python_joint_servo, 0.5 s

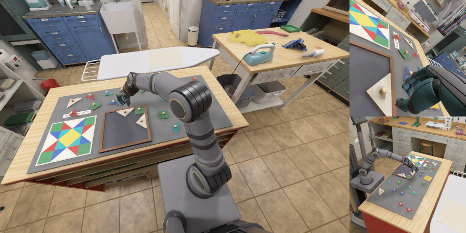R joints -17 28 12 87 25 31 -43, 517 301 65, 0 7 -100, 62 78 5, 21, tips 13 22 104, 18 57 106, 3 56 105. Torso joints 492. Base. Head -14 54. Camera 10 141 574, 56 -14 -81, -25 -97 0
arm.servo_j([-0.299, 0.491, 0.202, 1.527, 0.443, 0.548, -0.752])
arm.gripper.move(0.021)
arm.move_thumb(0.013, 0.022, 0.104)
arm.move_index(0.018, 0.057, 0.106)
arm.move_middle(0.003, 0.056, 0.105)
torso.move(0.492)
base.move(0.000, 0.000, 0.000)
head.move(-0.250, 0.951)

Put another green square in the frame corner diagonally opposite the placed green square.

arm.servo_j([-0.526, 0.587, -0.152, 1.353, 0.236, 0.535, -0.176])
arm.gripper.move(0.022)
arm.move_thumb(0.013, 0.023, 0.104)
